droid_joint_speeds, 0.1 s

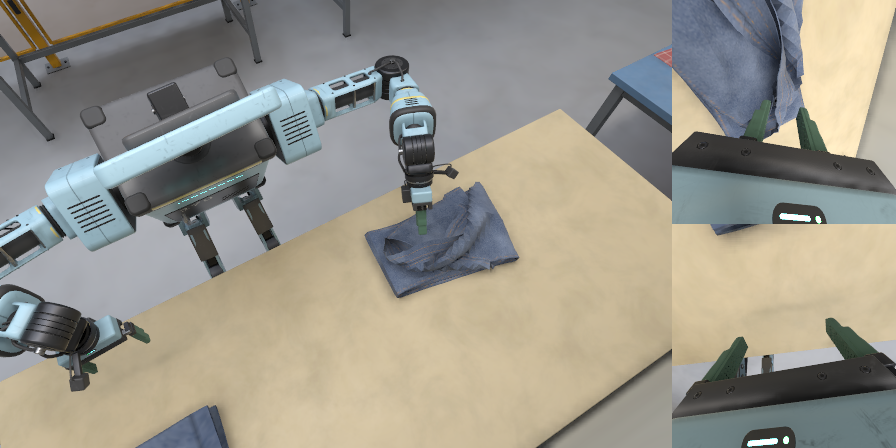R joints -28 107 74 124 107 -93 50, 401 -329 174, 0 6 -100, 2 -100 -6, 110. L joints -31 84 69 124 -95 67 -92, 455 438 133, 49 -15 -86, 73 -47 50, 38. Torso joints 354. Base. Camera 834 -3 1058, -46 23 -86, 50 87 -3

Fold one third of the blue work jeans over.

[0.00, 0.00, 0.00, 0.00, 0.00, 0.00, 0.00, 0.00, -0.35, -0.08, 0.17, -0.08, -0.16, -0.27, 0.26, 0.64, 0.000, 0.000, 0.000, 0.00]
